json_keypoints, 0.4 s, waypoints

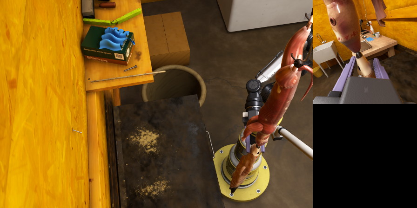R 209 319 406, 23 96 -17, 89 -28 -37, 40. Camera 558 756 1516, -2 -53 -85, -99 14 -6
{"arm": {"points": [181.7, 203.6, 425.7, 182.6, 326.9, 416.4, 235.7, 310.4, 394.6]}}

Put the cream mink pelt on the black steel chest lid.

{"arm": {"points": [182.1, 199.4, 425.1, 180.9, 323.0, 421.8, 239.1, 309.1, 421.7]}}
